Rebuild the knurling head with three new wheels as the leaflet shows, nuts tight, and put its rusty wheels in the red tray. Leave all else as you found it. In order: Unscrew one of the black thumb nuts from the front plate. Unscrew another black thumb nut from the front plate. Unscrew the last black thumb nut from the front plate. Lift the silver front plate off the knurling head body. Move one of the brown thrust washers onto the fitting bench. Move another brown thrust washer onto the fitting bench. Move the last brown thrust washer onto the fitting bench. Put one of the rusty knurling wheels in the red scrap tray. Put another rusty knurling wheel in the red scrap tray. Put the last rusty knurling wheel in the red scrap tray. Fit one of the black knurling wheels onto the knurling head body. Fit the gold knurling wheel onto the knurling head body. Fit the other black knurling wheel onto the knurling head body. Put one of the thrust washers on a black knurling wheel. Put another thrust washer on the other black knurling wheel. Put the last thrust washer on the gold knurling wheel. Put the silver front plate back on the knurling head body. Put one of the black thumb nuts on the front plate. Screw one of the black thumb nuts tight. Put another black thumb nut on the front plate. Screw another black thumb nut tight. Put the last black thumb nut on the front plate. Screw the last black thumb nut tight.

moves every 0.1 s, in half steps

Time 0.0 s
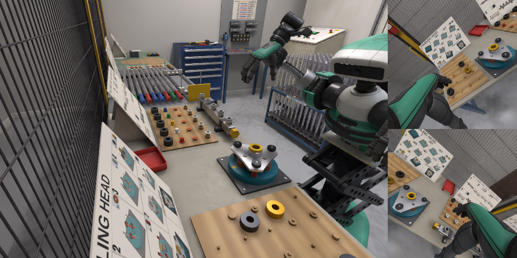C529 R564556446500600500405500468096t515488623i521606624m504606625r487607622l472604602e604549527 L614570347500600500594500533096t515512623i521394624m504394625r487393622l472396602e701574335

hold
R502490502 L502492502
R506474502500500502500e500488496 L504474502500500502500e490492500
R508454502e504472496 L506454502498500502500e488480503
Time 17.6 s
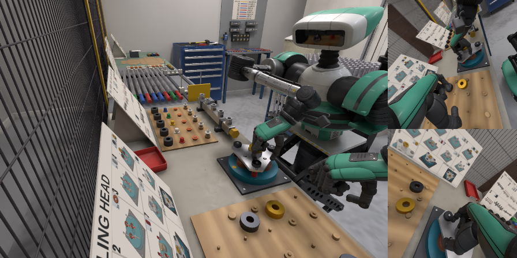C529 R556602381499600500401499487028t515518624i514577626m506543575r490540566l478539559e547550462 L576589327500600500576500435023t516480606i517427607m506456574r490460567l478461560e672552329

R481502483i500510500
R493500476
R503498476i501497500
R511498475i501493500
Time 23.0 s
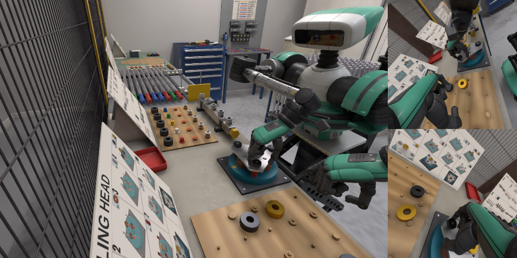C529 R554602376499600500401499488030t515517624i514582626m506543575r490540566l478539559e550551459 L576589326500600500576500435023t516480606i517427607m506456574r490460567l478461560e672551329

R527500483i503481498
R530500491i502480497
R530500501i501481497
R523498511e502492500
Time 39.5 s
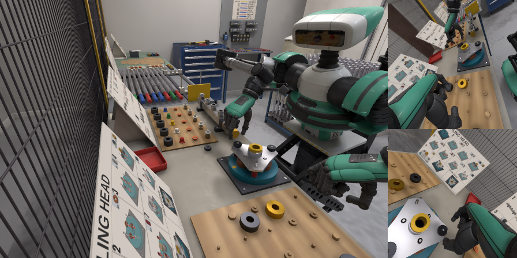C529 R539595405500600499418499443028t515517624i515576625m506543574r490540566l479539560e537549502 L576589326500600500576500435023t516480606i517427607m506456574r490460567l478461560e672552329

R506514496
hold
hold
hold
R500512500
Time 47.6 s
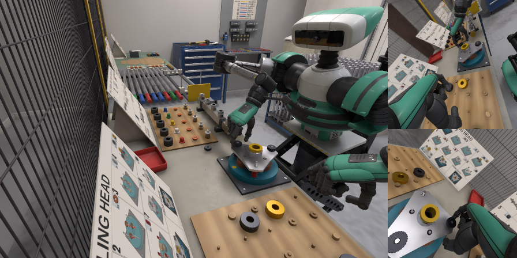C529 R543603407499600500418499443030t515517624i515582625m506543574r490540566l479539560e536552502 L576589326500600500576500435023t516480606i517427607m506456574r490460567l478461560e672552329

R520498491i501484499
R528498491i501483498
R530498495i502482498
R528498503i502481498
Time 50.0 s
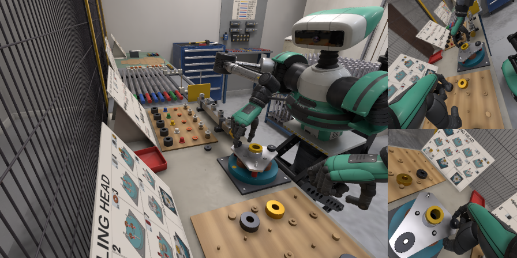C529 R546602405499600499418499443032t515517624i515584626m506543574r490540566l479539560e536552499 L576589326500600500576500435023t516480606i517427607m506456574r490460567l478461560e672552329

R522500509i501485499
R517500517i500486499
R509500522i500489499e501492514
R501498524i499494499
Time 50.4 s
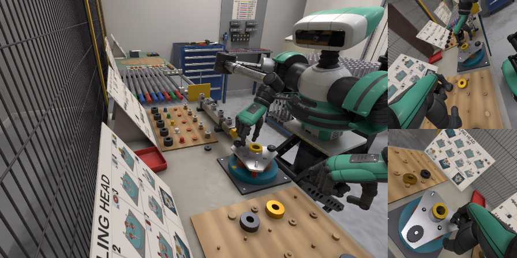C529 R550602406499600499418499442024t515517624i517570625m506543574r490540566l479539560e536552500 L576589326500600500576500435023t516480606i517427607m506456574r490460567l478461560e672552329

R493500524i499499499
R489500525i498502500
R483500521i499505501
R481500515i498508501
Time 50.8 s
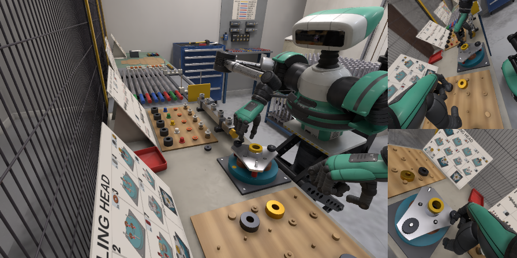C529 R549602411499600499418499443022t515517624i516566624m506543574r490540566l479539560e536552505 L576589326500600500576500435023t516480606i517427607m506456574r490460567l478461560e672552329

R474500509i499509501
R472502501i498511501
R472502491i499512501
R479502483i499514502
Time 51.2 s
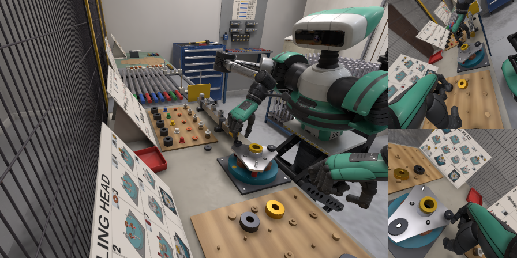C529 R544602412499600499418499443025t515517624i515571624m506543574r490540566l479539560e536552508 L576589327500600500576500435023t516480606i517427607m506456574r490460567l478461560e672552329

R489500478i499512501
R499500478
R509498480i501501500
R513498485i501495500
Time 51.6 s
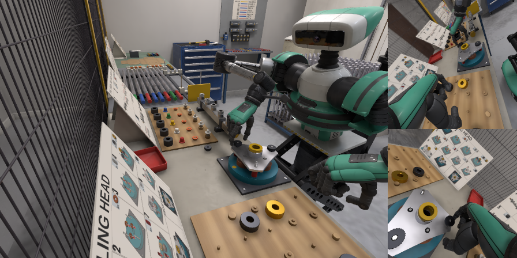C529 R543602408499600500418499443031t515517624i514583626m506543574r490540566l479539560e536553504 L576589326500600500576500435023t516480606i517427607m506456574r490460567l478461560e672552329

Ri502493500
Ri502491500
Ri502490500
Ri502489499
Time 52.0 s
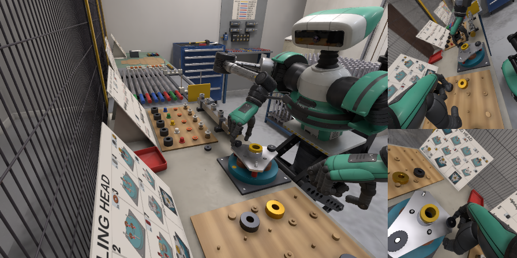C529 R543602407499600500418499443031t515517624i514583626m506543574r490540566l479539560e536553503 L576589326500600500576500435023t516480606i517427607m506456574r490460567l478461560e672552329

Ri502488499
Ri502487499
Ri502486499
R508498500i503485499
R516500493i503484498
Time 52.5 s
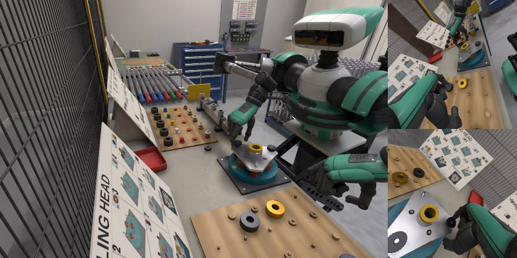C529 R543602407499600500418499443030t515517624i514581626m506543574r490540566l479539560e536553502 L576589326500600500576500435023t516480606i517427607m506456574r490460567l478461560e672552329

R523500487i503484498
R530500489i502483498e501492480
R530498499i501482498
R526498509i500483497
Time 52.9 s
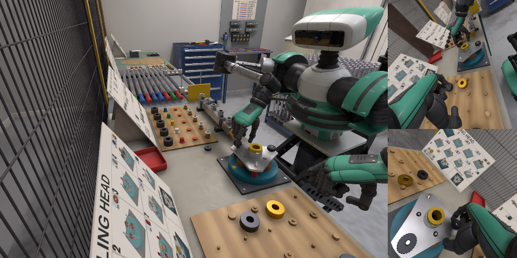C529 R547602404499600499418499443028t515517624i517576626m506543574r490540566l479539560e536552499 L576589326500600500576500435023t516480606i517427607m506456574r490460567l478461560e672552329

R519498515i500486497
R511500520
R505500520i499506502
R499500520i498511503
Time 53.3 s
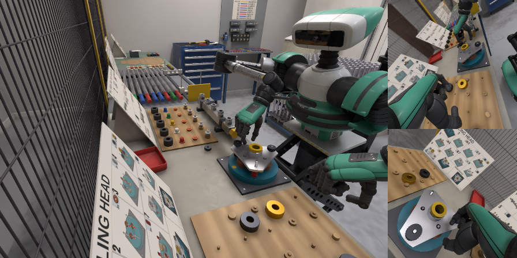C529 R550602407499600499418499443021t515517624i517563623m506543574r490540566l479539560e536552501 L576589327500600500576500435023t516480606i517427607m506456574r490460567l478461560e672552329

R495498520i499511502
R485500521i498511501
R479500519i498512501
R471500513i497513501
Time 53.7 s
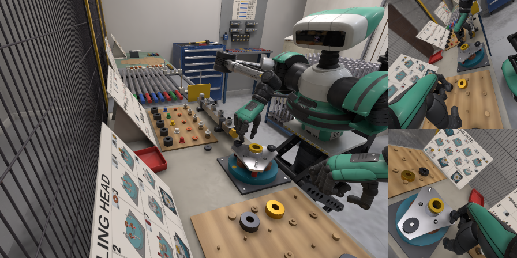C529 R549602411499600499418499442023t515517624i516568625m506543574r490540566l479539560e536552505 L576589326500600500576500435023t516480606i517427607m506456574r490460567l478461560e672552329

R468502505i497515501
R468502495i498516500
R473502485i499517500
R485502479
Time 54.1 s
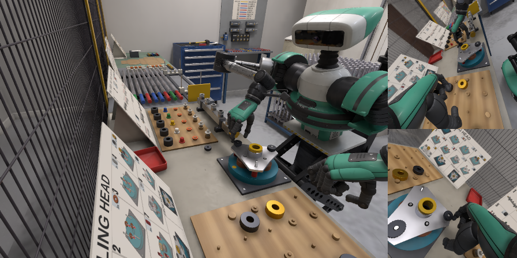C529 R543602411499600499418499443031t515517624i514583625m506543574r490540566l479539560e536553507 L576589326500600500576500435023t516480606i517427607m506456574r490460567l478461560e672552329

R495500478i501499500
R505498482i501493500e501492478
R513498483i501492500
R519498483i501493500
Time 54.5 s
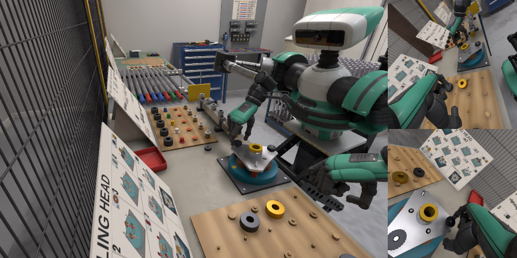C529 R543602407499600500418499443031t515517624i514583625m506543574r490540566l479539560e536552503 L576589326500600500576500435023t516480606i517427607m506456574r490460567l478461560e672551329

R523502485i501492500
R524500491i501490500
R524500499i501489500
R522498507i500488500
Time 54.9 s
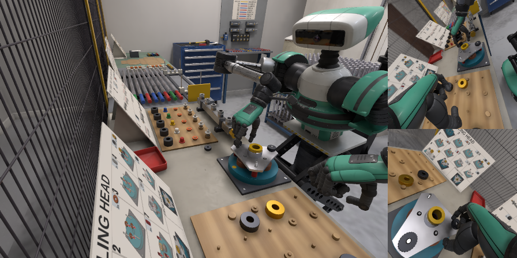C529 R547602404499600499418499443030t515517624i516581626m506543574r490540566l479539560e536552499 L576589326500600500576500435023t516480606i517427607m506456574r490460567l478461560e672551329

R517500513i499489499
R509500520i498492499
R503500520i499498500
R497500522i499502500
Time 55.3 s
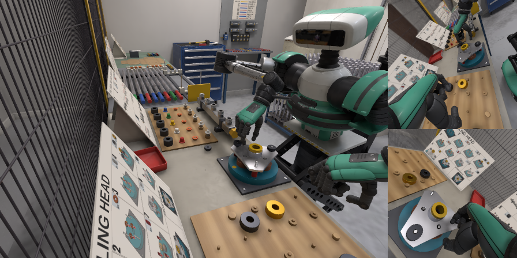C529 R550602407499600499418499443023t515517624i516568625m506543574r490540566l479539560e536552501 L576589326500600500576500435023t516480606i517427607m506456574r490460567l478461560e672551329

R493500522i499505500
R485500521i499507500
R481500519i498509501
R475502513i498511501
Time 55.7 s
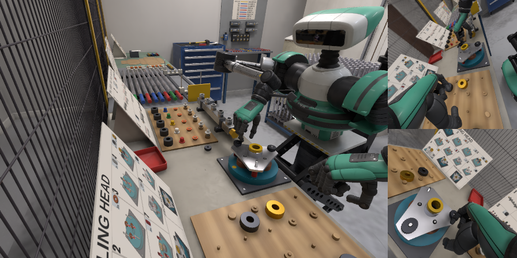C529 R548602411499600499418499443023t515517624i516567624m506543574r490540566l479539560e536552505 L576589326500600500576500435023t516480606i517427607m506456574r490460567l478461560e672551329

R472502505i498512501
R472502493i499513501e500496504
R475502485i499513501
R485500481
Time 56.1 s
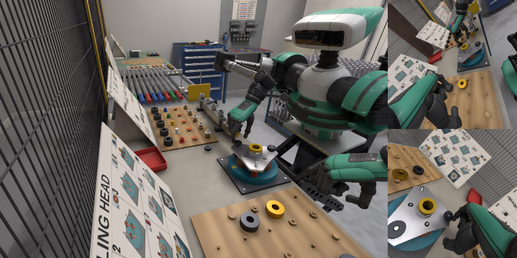C529 R543602411499600499418499443030t515517624i513581625m506543574r490540566l479539560e536552507 L576589326500600500576500435023t516480606i517427607m506456574r490460567l478461560e672552329

R495498480i501502500
R507498482i502495500
R511498481t500501500i501498500
R495500478
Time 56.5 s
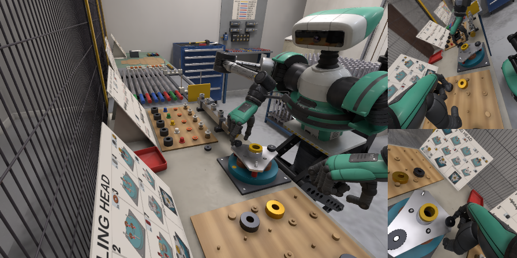C529 R543602407499600500418499443031t515517624i514583625m506543574r490540566l479539560e536552503 L576589326500600500576500435023t516480606i517427607m506456574r490460567l478461560e672552329

R481500475t500506500i501494500r500500499l500500499
R479500483t500511498i501488499m500500497r500500497l500500497
Rt501517496i502482497l501500497
Rt500495500i500499500m500500501r500500502l500500501
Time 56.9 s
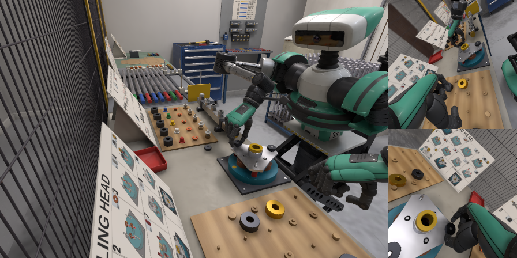C529 R540602404499600500418499443014t515527623i516570624m506543572r490540563l479539557e536553501 L576589326500600500576500435023t516480606i517427607m506456574r490460567l478461560e672552329

Rt499493501i499502501r500500503l500500502
Rt500499501i500500501r500500502
Rt501510499i501490499m500500498r500501498l500501498
Rt500501500i500499500m500500501r499500500l501500500
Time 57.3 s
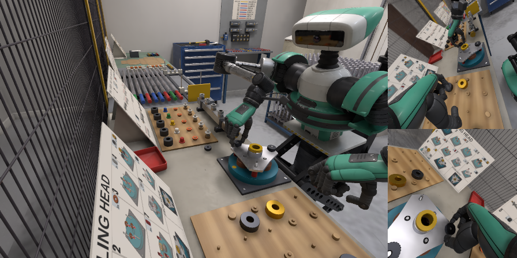C529 R540602404499600500418499443015t516526624i516568625m506543573r490540565l478539559e536553501 L576589326500600500576500435023t516480606i517427607m506456574r490460567l478461560e672552329

Rt499502501i499497501m500500501r500500501
Rt500503500i500497500m500500501r500500501
Rt501511498i501489497m500500497r500500497l500501498
Rt501517495i502483494l500500497
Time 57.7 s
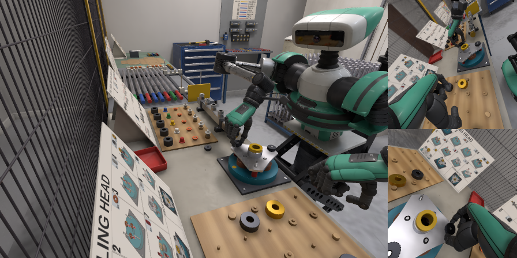C529 R540602404499600500418499443012t515527624i516566625m507543573r490540565l479539559e536553501 L576589326500600500576500435023t516480606i517427607m506456574r490460567l478461560e672552329

Ri502485495m500500497r500500497l501500497
Rt501517495i502485496m500500497r500500497l501500498
R500498500500496500500m500500497l501501498
R500498500500468500500m500500497r500500497l500500498
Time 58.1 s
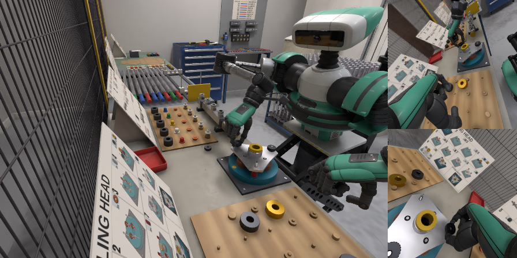C529 R540602404499600500418499443011t515528624i515566625m507543569r490540561l479539555e536553501 L576589326500600500576500435023t516480606i517427607m506456574r490460567l478461560e672552329

R500498500500436500500m500500497l500500498e500512550
R500498502500418500500m500500497r500501497l500500498
R500496502498418498500
R500494500498446498500m500501497r500501498l500501498
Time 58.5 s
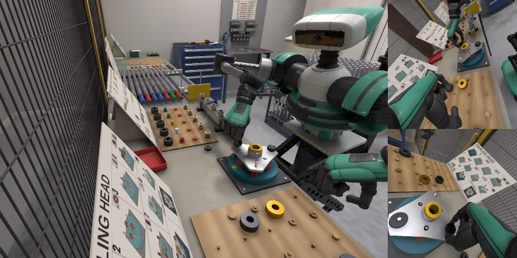C529 R540602404499600500455500411011t515529624i515566625m507543565r490541558l479540553e536556510 L576589326500600500576500435023t516480606i517427607m506456574r490460567l478461560e672552329

R500492498
R500494500500496500500
Rm500501499r499501499l500501499
hold
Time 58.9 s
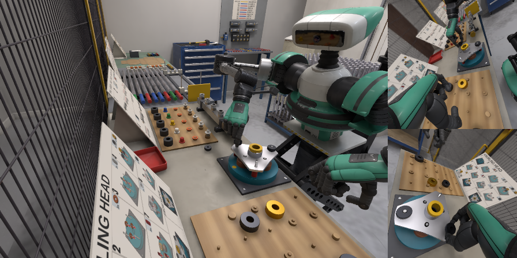C529 R540601404500600500464500407012t515529624i515566625m507545563r490541557l478541551e536556511 L576589326500600500576500435023t516480606i517427607m506456574r490460567l478461560e672552329

hold
R500496500e502488498
R500490500e502486498
R500482500e502488498
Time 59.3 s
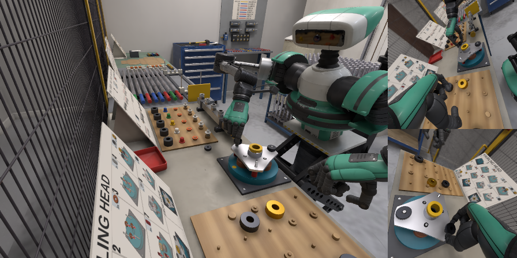C529 R540600404500600500464500407012t515529624i515566625m507545563r490542556l478542551e537555511 L576589326500600500576500435023t516480606i517427607m506456574r490460567l478461560e672551329

R500480502
R492472504500502500500
R480470511500506500500
R457474524500514500500
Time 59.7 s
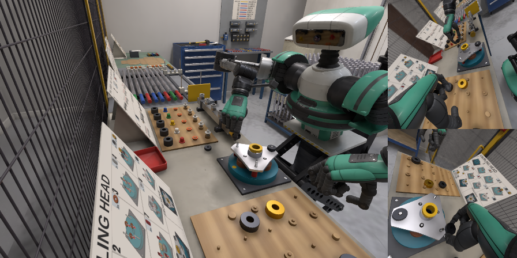C529 R538595405500600500463499407012t515529624i515566625m507545563r490542556l478542551e537553512 L576589326500600500576500435023t516480606i517427607m506456574r490460567l478461560e672551329

R438490535500522500500
R430522539500530500500
R436556535500536500500
R455584526500538500500
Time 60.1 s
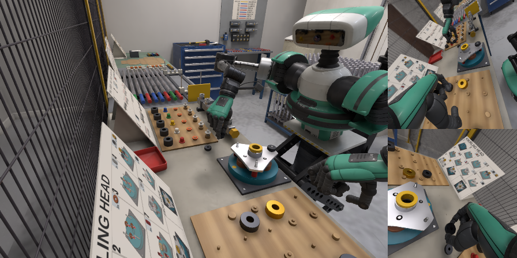C529 R524601413500600499443499418012t515529624i515566625m507545563r490542556l478542551e538555518 L576589326500600500576500435023t516480606i517427607m506456574r490460567l478461560e672551329

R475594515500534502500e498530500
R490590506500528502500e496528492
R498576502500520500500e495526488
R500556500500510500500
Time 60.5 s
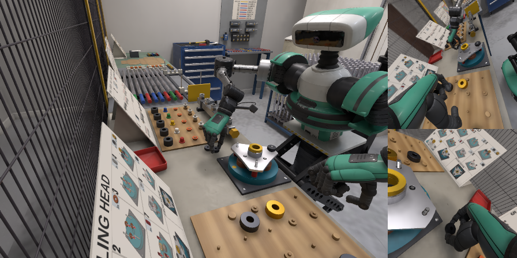C529 R522616414500600499430499429012t515529624i515566625m507545563r490542556l478542551e537561517 L576589326500600500576500435023t516480606i517427607m506456574r490460567l478461560e672552329

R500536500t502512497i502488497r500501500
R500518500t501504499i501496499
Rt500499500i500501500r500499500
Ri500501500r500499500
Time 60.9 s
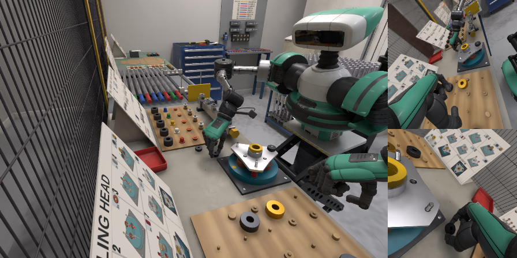C529 R522621414500600499429499430014t515527624i515568626m507545563r490542556l478542551e537564517 L576589326500600500576500435023t516480606i517427607m506456574r490460567l478461560e672552329

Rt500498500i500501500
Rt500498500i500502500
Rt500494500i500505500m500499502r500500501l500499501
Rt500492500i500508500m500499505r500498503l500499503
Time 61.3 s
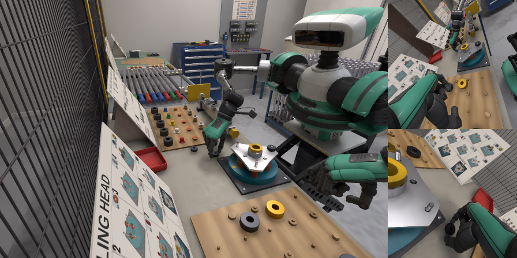C529 R522621414500600499429499430020t515523624i515571626m507545564r490541557l478541551e537564517 L576589326500600500576500435023t516480606i517427607m506456574r490460567l478461560e672552329

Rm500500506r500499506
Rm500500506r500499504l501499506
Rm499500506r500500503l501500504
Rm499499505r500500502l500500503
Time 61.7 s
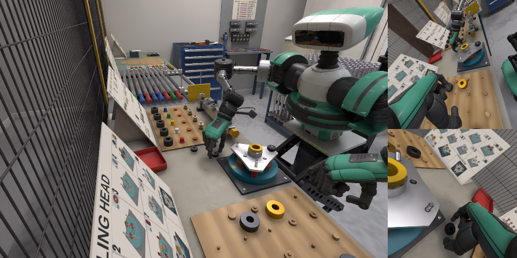C529 R522621414500600499429499430027t515518624i515576626m506544572r490540562l478540557e537564517 L576589326500600500576500435023t516480606i517427607m506456574r490460567l478461560e672552329

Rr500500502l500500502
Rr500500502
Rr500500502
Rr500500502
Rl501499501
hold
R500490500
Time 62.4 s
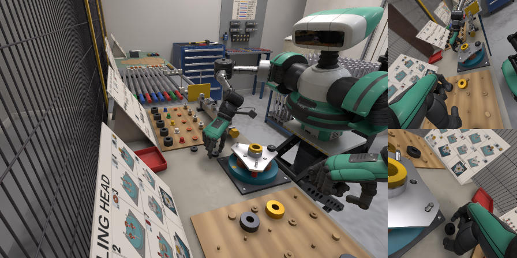C529 R522621414500600499429499430027t515518624i515577626m506543574r490540566l479539559e537564517 L576589326500600500576500435023t516480606i517427607m506456574r490460567l478461560e672552329

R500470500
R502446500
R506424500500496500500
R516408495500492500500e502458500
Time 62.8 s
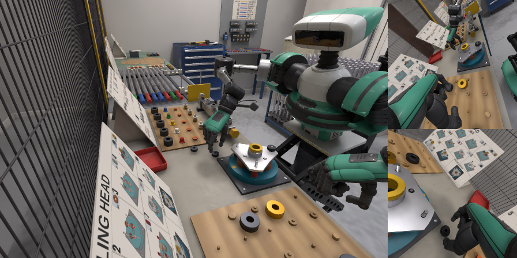C529 R522614414500600499429499430027t515518624i515577626m506543574r490540566l479539559e537560517 L576589326500600500576500435023t516480606i517427607m506456574r490460567l478461560e672552329

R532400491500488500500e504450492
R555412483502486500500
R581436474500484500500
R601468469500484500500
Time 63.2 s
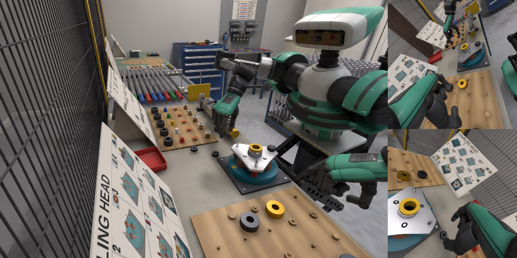C529 R530596411499600500435499424027t515518624i515577626m506543574r490540566l479539559e538552515 L576589326500600500576500435023t516480606i517427607m506456574r490460567l478461560e672551329

R609488467500484500500
R610496465502484498500e495482446
R608500465502486498500e499480436
R601502469500488500500
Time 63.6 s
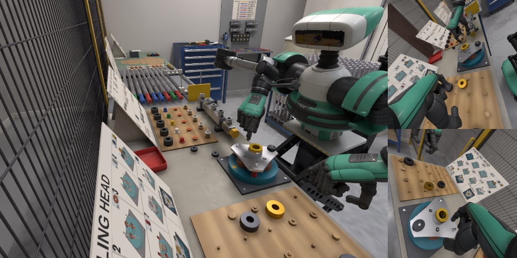C529 R554593403500600500445500417027t515518624i515577626m506543574r490540566l479539559e537549504 L576589326500600500576500435023t516480606i517427607m506456574r490460567l478461560e672552329

R589504474500490500500
R567512481
R539520488500496500500
R518520495
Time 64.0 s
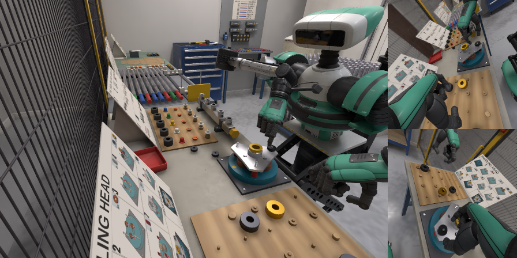C529 R568596399499600500449499414027t515518624i515577626m506543574r490540566l479539559e537548494 L576589326500600500576500435023t516480606i517427607m506456574r490460567l478461560e672551329

hold
R502502500
hold
hold
R500512498
